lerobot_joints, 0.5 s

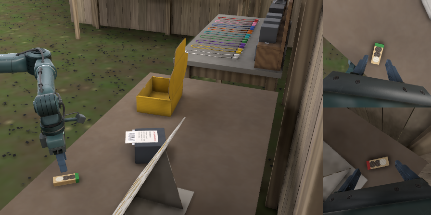R joints 87 71 -104 54 117 -52 -38, 538 -611 69, 48 9 -87, 18 -98 0, 99. L joints 86 5 -94 97 81 -86 89, 389 -63 76, 9 -1 -100, -5 -100 0, 51. Torso joints 354. Base. Camera 389 -998 747, 29 83 -47, 95 -32 1
{"right_j1.pos": 87.3, "right_j2.pos": 71.3, "right_j3.pos": -103.9, "right_j4.pos": 53.5, "right_j5.pos": 117.0, "right_j6.pos": -51.5, "right_j7.pos": -37.5, "right_grip.pos": 90, "left_j1.pos": 86.4, "left_j2.pos": 5.4, "left_j3.pos": -94.4, "left_j4.pos": 96.9, "left_j5.pos": 80.7, "left_j6.pos": -85.5, "left_j7.pos": 89.4, "left_grip.pos": 46, "t1.pos": 353.6, "forward.pos": 0.0, "left.pos": 0.0, "turn_left.pos": 0.0}

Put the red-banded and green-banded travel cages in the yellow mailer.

{"right_j1.pos": 83.2, "right_j2.pos": 67.9, "right_j3.pos": -102.8, "right_j4.pos": 48.9, "right_j5.pos": 119.9, "right_j6.pos": -49.9, "right_j7.pos": -40.4, "right_grip.pos": 90, "left_j1.pos": 84.1, "left_j2.pos": 5.2, "left_j3.pos": -96.3, "left_j4.pos": 96.2, "left_j5.pos": 78.2, "left_j6.pos": -83.7, "left_j7.pos": 89.4, "left_grip.pos": 46, "t1.pos": 353.6, "forward.pos": 0.2, "left.pos": 0.0, "turn_left.pos": 0.0}
